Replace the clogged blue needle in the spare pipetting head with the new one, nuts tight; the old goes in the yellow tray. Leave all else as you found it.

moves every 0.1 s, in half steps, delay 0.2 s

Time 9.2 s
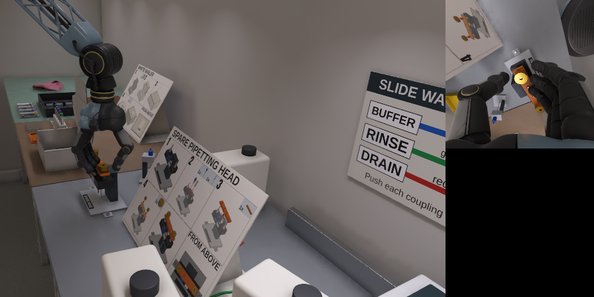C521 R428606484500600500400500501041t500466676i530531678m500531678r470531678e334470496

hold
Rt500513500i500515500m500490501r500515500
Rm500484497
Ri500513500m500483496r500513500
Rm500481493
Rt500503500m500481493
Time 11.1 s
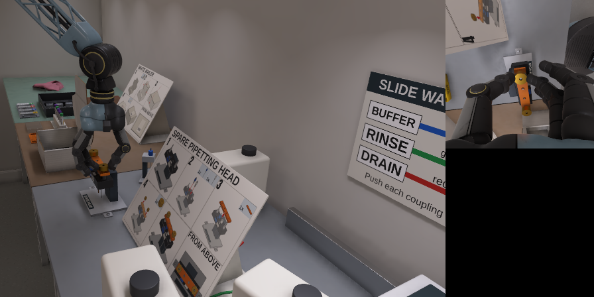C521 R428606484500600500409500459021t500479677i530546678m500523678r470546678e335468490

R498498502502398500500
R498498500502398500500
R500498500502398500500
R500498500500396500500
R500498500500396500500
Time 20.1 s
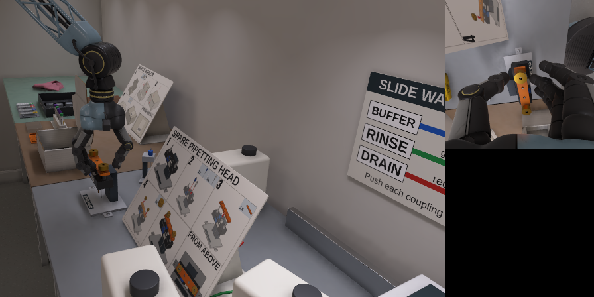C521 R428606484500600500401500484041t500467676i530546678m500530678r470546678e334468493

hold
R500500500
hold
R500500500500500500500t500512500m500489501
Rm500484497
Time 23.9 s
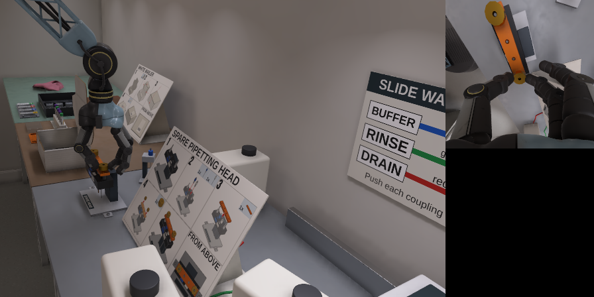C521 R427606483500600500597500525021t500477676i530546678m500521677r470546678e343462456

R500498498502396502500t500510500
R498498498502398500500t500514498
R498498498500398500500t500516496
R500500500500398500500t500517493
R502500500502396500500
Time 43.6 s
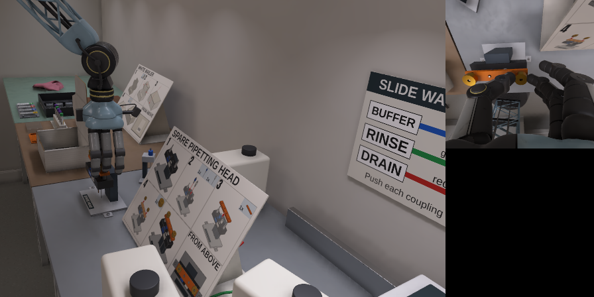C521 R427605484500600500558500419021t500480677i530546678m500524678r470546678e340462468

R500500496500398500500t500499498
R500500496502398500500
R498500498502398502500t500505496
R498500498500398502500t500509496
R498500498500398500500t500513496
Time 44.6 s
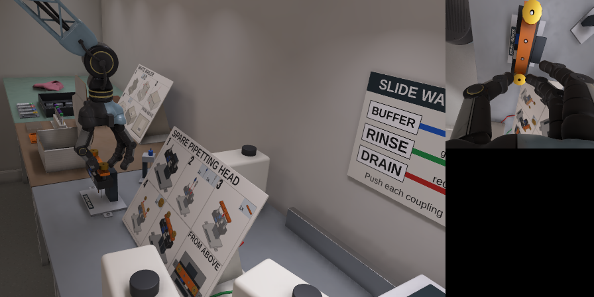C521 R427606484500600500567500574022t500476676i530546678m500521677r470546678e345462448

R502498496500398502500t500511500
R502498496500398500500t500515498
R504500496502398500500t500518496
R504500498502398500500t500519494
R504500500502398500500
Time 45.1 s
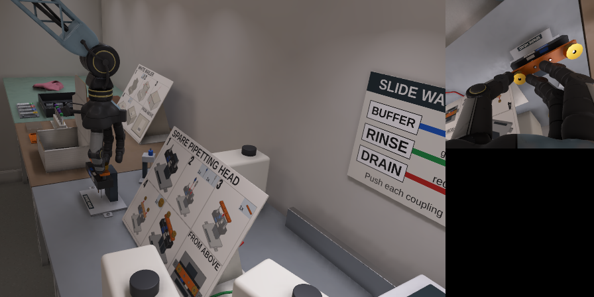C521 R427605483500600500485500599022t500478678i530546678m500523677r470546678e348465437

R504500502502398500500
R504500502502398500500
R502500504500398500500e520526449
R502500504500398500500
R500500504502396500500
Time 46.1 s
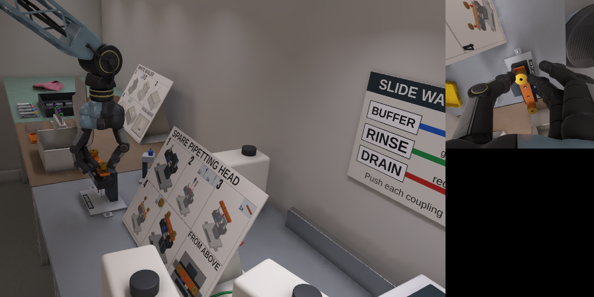C521 R428605484500600500407500464021t500480678i530546678m500524678r470546678e357476415

R498500500500478500500
R498500500
hold
hold
R498494500
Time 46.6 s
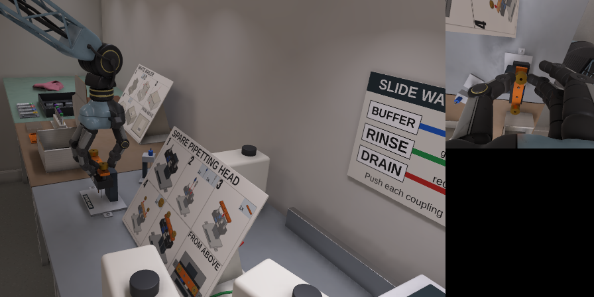C521 R428605483500600500419500441021t500480678i530546678m500524678r470546678e358479411

R498482500
R498474498500504500500
R498470496500510500500
R501470484500528500500
R504470468500548500500
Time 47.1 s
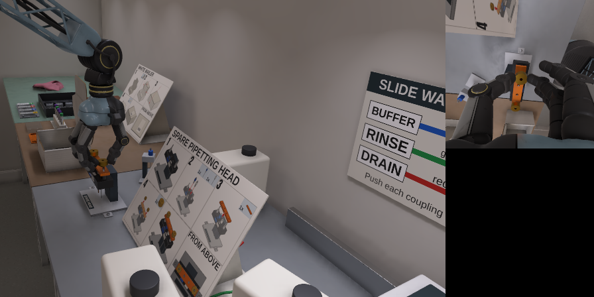C521 R427602483500600500418500443021t500480678i530546678m500525678r470546678e357477411

R508474444500572502500
R510480427500588502500
R510486415500600500500
R511492413500602500500
R511496411498602500500
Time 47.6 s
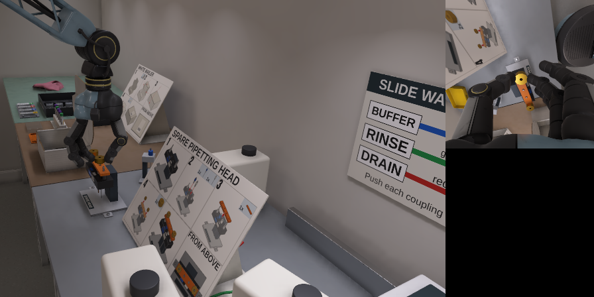C521 R429596471500600500400500495021t500480678i530546678m500525678r470546678e349470412

R511500411498602500500e478480500
R509508412498604500500e484486501
R510518415500604500500e492492503
R510536421500604500500
R509548429498602500500
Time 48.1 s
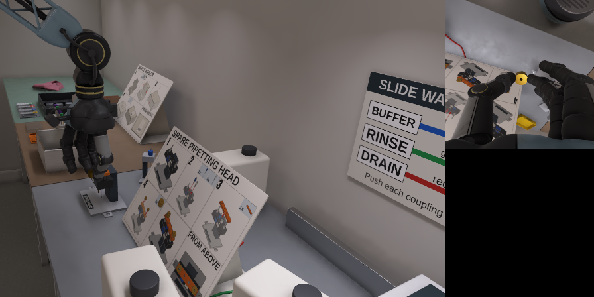C521 R431597447500600500441500581021t500480678i530546678m500525678r470546678e342463412

R506562440498602500500
R506572450498604500500
R503580462498604500500
R502584472498602500500
R501584484498600500500
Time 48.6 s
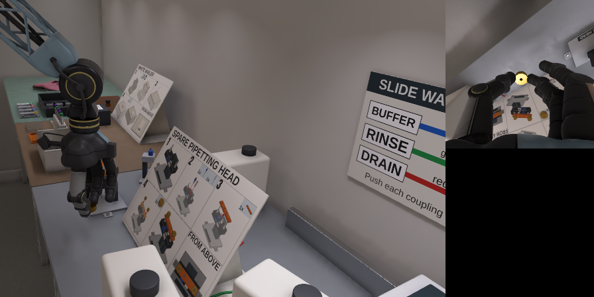C521 R433613432500600500528500596021t500480678i530546678m500525678r470546678e348467417

R501582490500598500500
R500572496500582498500
R500562496498560498500
R500550500498534500500
R500542502500514500500
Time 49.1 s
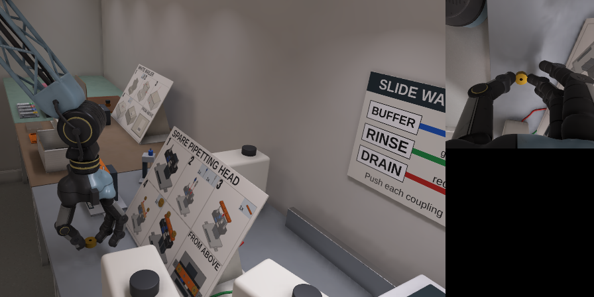C521 R434632429500600500586500551021t500480678i530546678m500525678r470546678e359475425

R498528500
R498512500
hold
hold
hold
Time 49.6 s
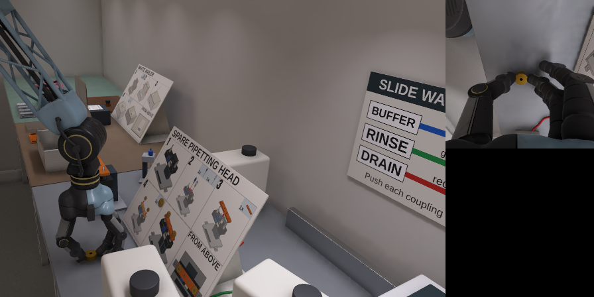C521 R433638429500600500589500545021t500480678i530546678m500525678r470546678e362479426

Rt500484500m500508500
Rt500484498m500512500
Rt500486496m500512499
R500500500500502500500t500486498m500507500
Rt500496500m500499500
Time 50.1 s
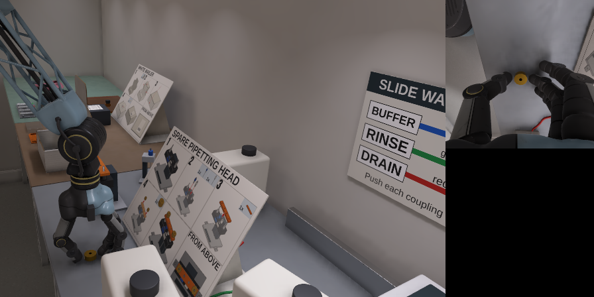C521 R433638429500600500589500545039t500470677i530546678m500532678r470546678e362479426

Rt500500501m500496501
Rt500504501m500495501
hold
Rt500503500
hold
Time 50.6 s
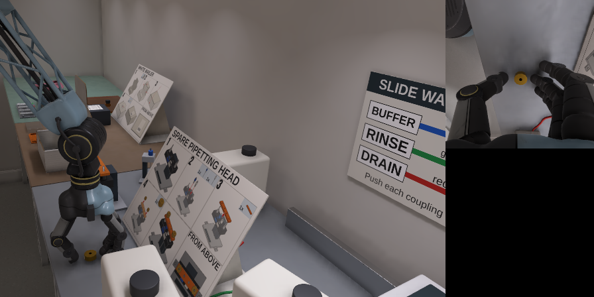C521 R433638429500600500589500545042t500466676i530546678m500531678r470546678e362479426

hold
R500484500
R500468500
R500454500500512498500
R498448502500528494500
R498434506501552486500
R493418510504570474500
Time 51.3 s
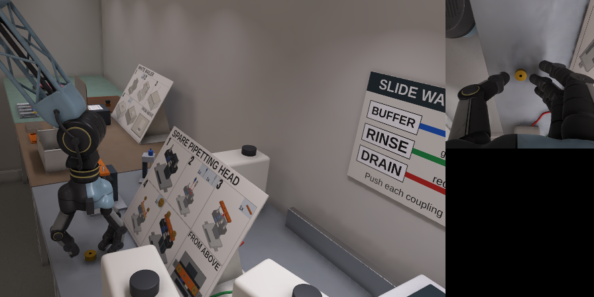C521 R433633429500600500591500542040t500467676i530546678m500531678r470546678e359475427

R491410515509578463500
R486412521513580455500
R485416533524580450500
R483418545532580446500
R478424556542580453500
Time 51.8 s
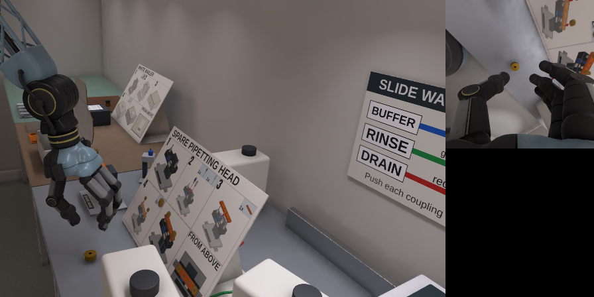C521 R432614432525597499596475486040t500467676i530546678m500530678r470546678e340459437

R475432572553578462500
R476444584560578476500
R475454592567578493500
R474468606570576505500
R474482606570574509500
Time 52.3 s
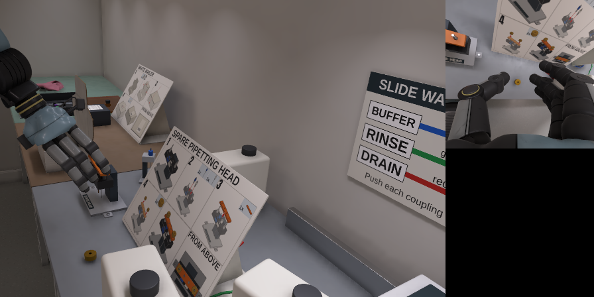C521 R427594449560580503542471414040t500467676i530546678m500530678r470546678e316445439

R480492577551554510500
R489498541527530508500
R497498518512512507500
R497500514508506507500
R499498512506506506500
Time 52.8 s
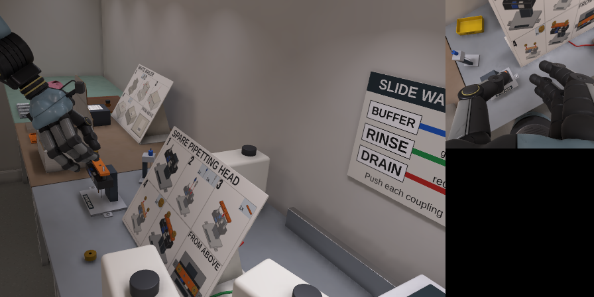C521 R422591468558581510497514401040t500467676i530546678m500530678r470546678e313444444

R499500510506508504500
R497500514506510504500
R497500512506510506500
R497498514506508506500
R497500514508510507500
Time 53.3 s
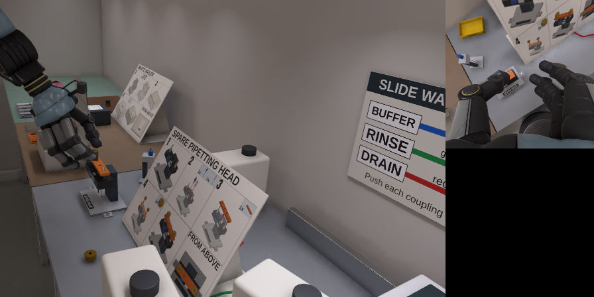C521 R422590472555583511490519402040t500467676i530546678m500530678r470546678e311444452

R497500512508510505500
R497500510506510504500
R497500510506510504500
R497500516506508506500
R497502510506510506500
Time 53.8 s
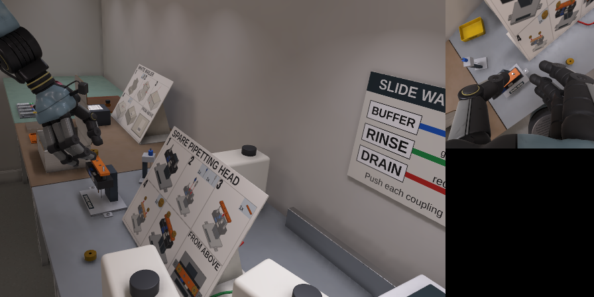C521 R421590474552585511482524405040t500467676i530546678m500530678r470546678e310444459

R497500512506508506500e497502516
R495500514506510506500
R497500514507514509500
R496502522507516513500e495510544
R496502524505518514500e497510546
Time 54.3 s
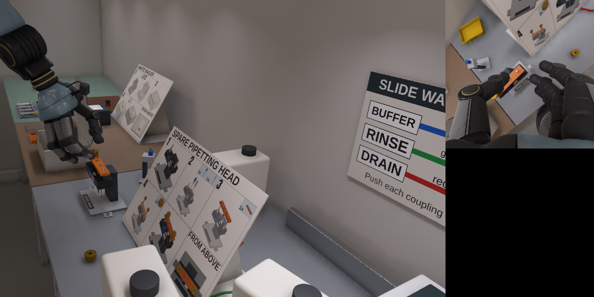C521 R420590478548587512472528408040t500467676i530546678m500530678r470546678e309445467

R496500522505518514500e499510542
R497500520505518514500e499510538
R497500520505518514500
R495502520505518514500
R496500522507518515500
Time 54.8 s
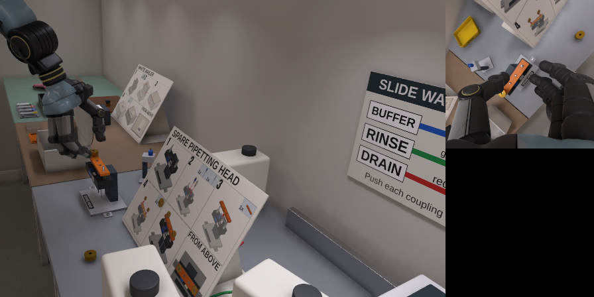C521 R419590483540591510456529415040t500467676i530546678m500530678r470546678e308447475

R494502530507526519500
R493506544504538528500
R490508555501548534500
R489512561501554536500
R487520563499562534500
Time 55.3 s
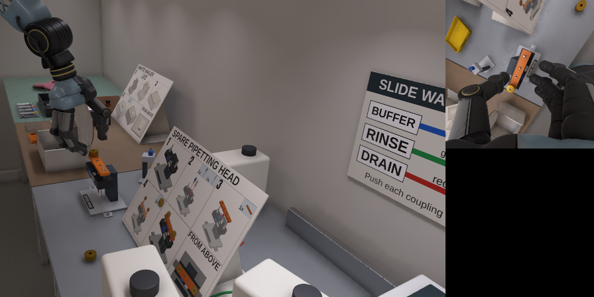C521 R417591492524597507431522431040t500467676i530546678m500530678r470546678e309455492

R485530567498568532500
R488542557496560522500e517574594
R493550536497548512500e515562573
R497550514500528504500e515544545
R500544504500512502500e517526519
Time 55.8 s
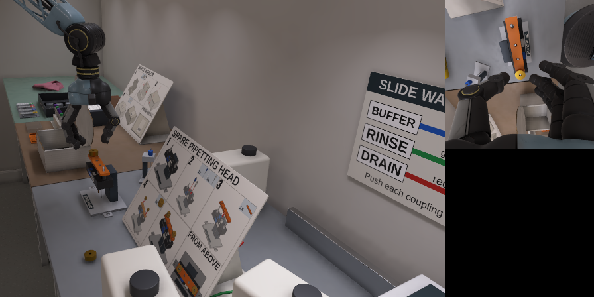C521 R413598507501600500403501476040t500467676i530546678m500530678r470546678e314471515

R500528498e512512507
R500512498
hold
hold
hold
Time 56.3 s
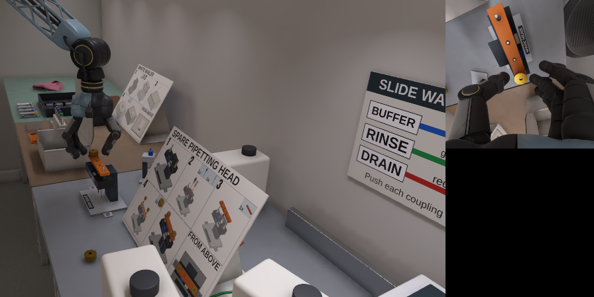C521 R413606508500600500401500485040t500467676i530546678m500530678r470546678e316475518

Rt500512500m500490501
Rm500483496
Rm500482495
Rm500481493
R502498500t500504500m500481493
Rt500506499
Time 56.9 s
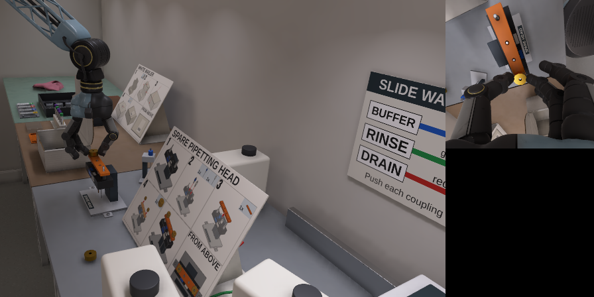C521 R413606508500600500401500484022t500477676i530546678m500522678r470546678e316475518

Rt500508499m500482493
Rt500510498
Rt500512497
Rt500513495
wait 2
R500498502500460500500
R500498504500420500500
R500498502502398500500
R498498502502396500500
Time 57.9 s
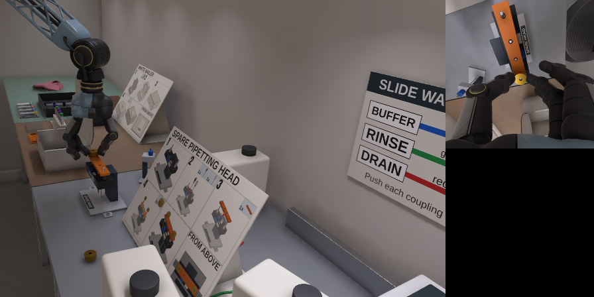C521 R413606508500600500408500460020t500479676i530546678m500522678r470546678e317473515

R498498502502396500500
R498498502502396500500
R498498502502396500500
R498498502500396500500
R498498500500398500500
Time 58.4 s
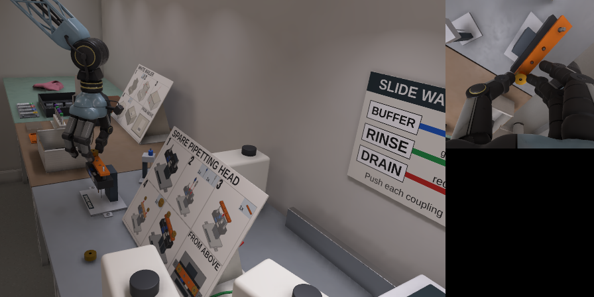C521 R413606508500600500475500403020t500479676i530546678m500523678r470546678e322466502

R498498500502398500500
R500498500502398502500
R500498500502396500500
R500498500502396500500
R500496498502398500500
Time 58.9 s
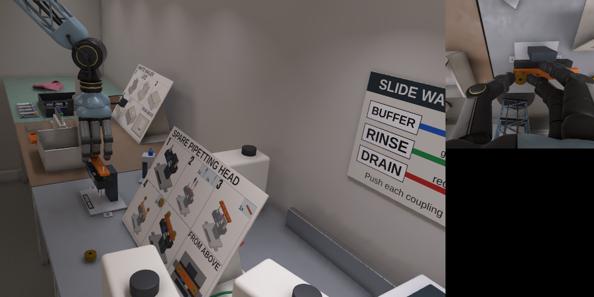C521 R413606508500600499553500415020t500479676i530546678m500523678r470546678e325463494

R500498500500398500500
R500498500500398500500e513494465
R500498498502396500500
R502498500502396502500
R502498500502396502500t500501499
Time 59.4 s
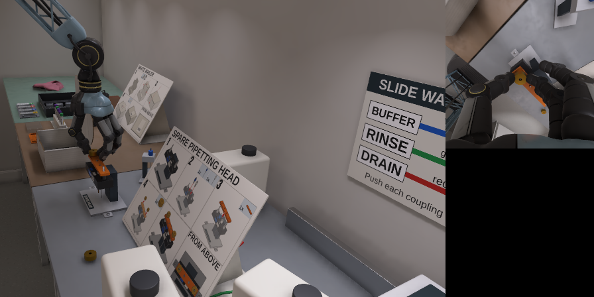C521 R412606508501600500600499498020t500479676i530546678m500522678r470546678e330460482

R502498500500398500500t500502499
R502498500502398500500t500504498
R500498498500398500500t500509497
R500498498500398502500t500512496
R500498498500396500500t500516495
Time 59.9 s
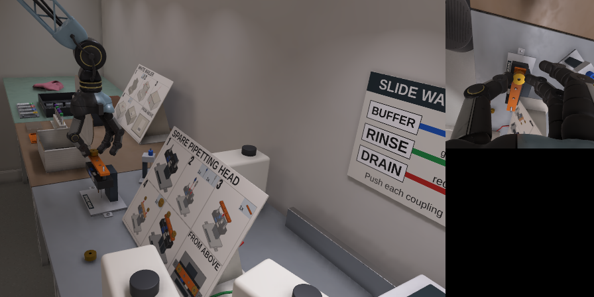C521 R413606508500600500570500571021t500475677i530546678m500519677r470546678e334460474

R502498498502396500500
R502496498502398500500
R502498500502398500500t500505499
R504498500502396500500t500507498e517504467
R504496500500396500500t500509498
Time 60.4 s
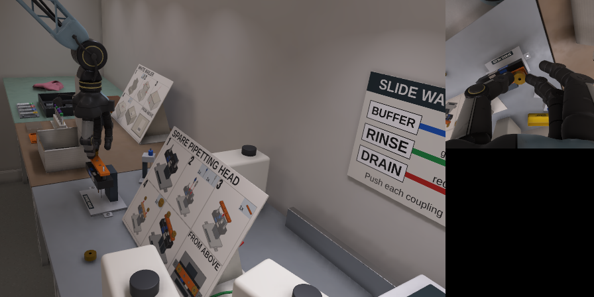C521 R413606508500600500479500598020t500477676i530546678m500520677r470546678e339460462

R504498500500398500500t500512497
R504498502500398500500t500515496
R504496502502398500500t500517494
R504498504502396500500
R502498504502396500500
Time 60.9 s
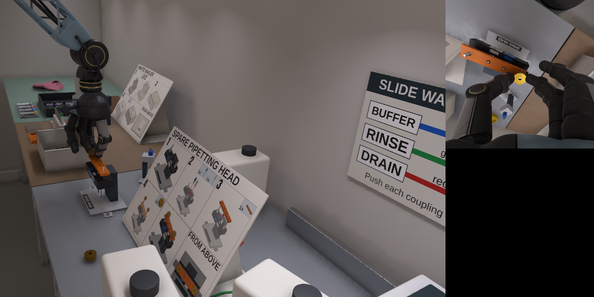C521 R413606507500600500410500545020t500478677i530546678m500522678r470546678e344462453

R502498504500396500500
R500496504500400500500
R500496504502406500500
R500496504502414500500
R500496504502422500500
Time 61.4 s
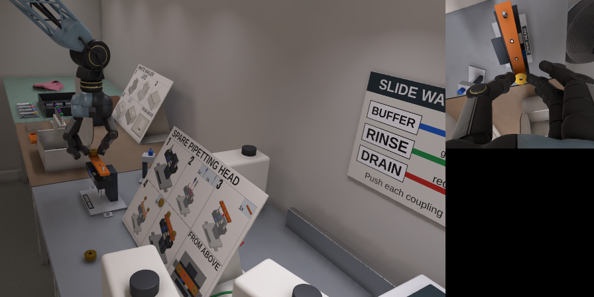C521 R413606508500600500409500459020t500480676i530546678m500523678r470546678e349466443

R500496504500450500500e516514471
R500496502500478500500
hold
hold
Rt500490500m500502499
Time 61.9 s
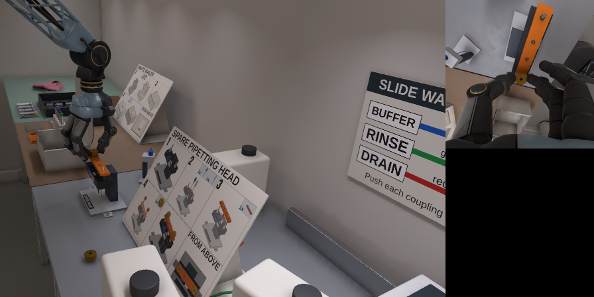C521 R413606508500600500431500428020t500480676i530546678m500523678r470546678e353468437

Rt500482499m500512500
Rt500484497
Rt500484498m500513499
Rt500496500m500502500
Rt500501501m500497500
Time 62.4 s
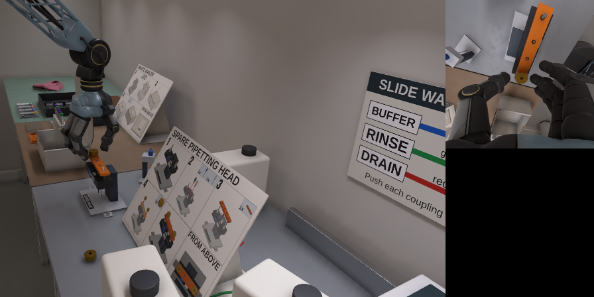C521 R413606508500600500430500428047t500465674i530546678m500535678r470546678e352468437

Rt500505501m500494500
Rt500504501
hold
Rm500499500
hold
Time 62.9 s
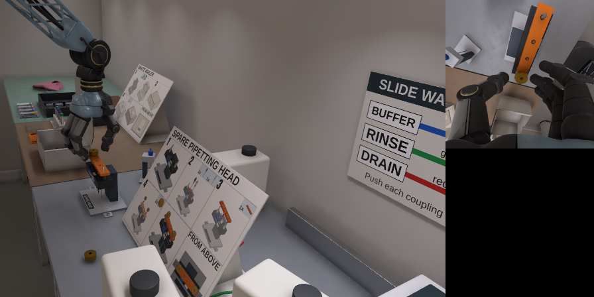C521 R413606508500600500430500429041t500467676i530546678m500531678r470546678e352468437

hold
R500500498500540500500
R500498498500580500500
R500496498500602500500
R498496498500604500500
R500498498500604500500
R500498500498602500500
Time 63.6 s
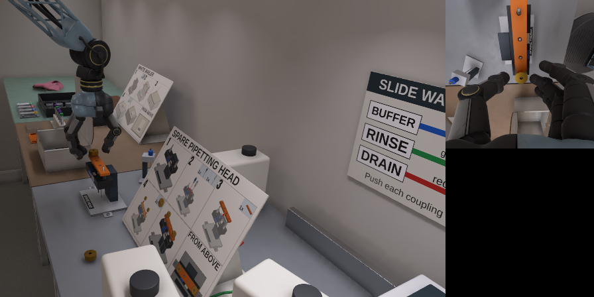C521 R413605508500600500406500465041t500467676i530546678m500531678r470546678e349466442

R500500500498602500500
R500500500498602500500
R498500498500604500500
R498500498500604500500
R498500498500602500500
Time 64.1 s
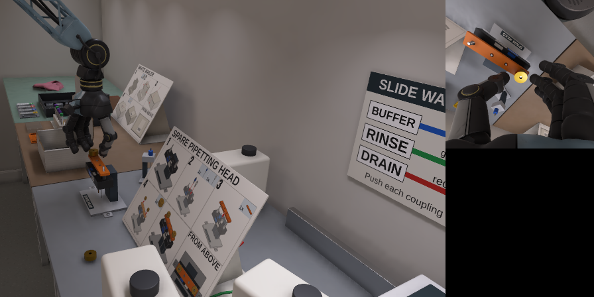C521 R413605508500600500419500559041t500467676i530546678m500531678r470546678e343461454

R500498500498602500500
R498500500498602500500
R498500500500602500500
R498500500500602500500
R500498500500604500500
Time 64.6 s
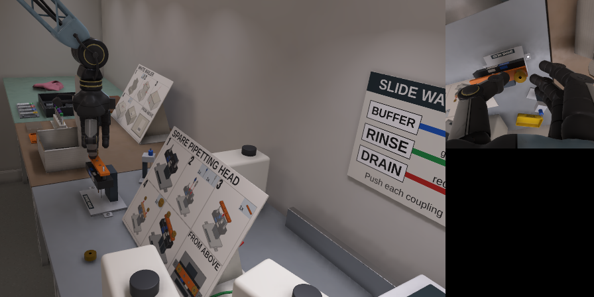C521 R413605507500600500488500599041t500467676i530546678m500531678r470546678e339460462

R500500502498604500500
R498500502498602500500
R498500500498602500500
R498500500500602500500
R500500500500602500500
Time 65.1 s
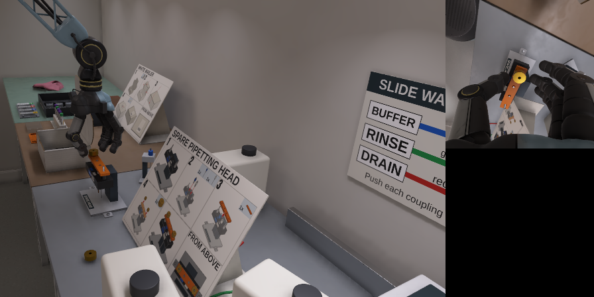C521 R413605508500600500570500571041t500467676i530546678m500531678r470546678e335459471

R500500500498602500500
R500500502498604500500
R500500502498604500500
R500500500500602498500
R500500500500602498500e478508547
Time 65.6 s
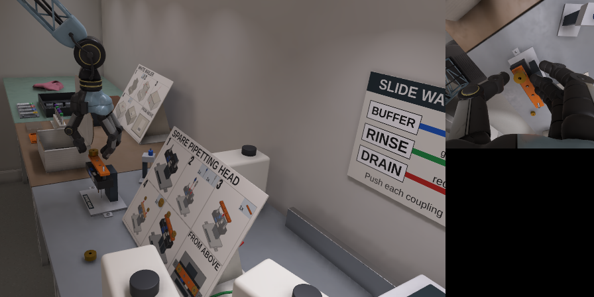C521 R413605508500600500598500480041t500467676i530546678m500531678r470546678e330460482

R500500500498602500500
R500500502498602500500
R502500500498604500500
R500500500500604500500
R502500500500602500500
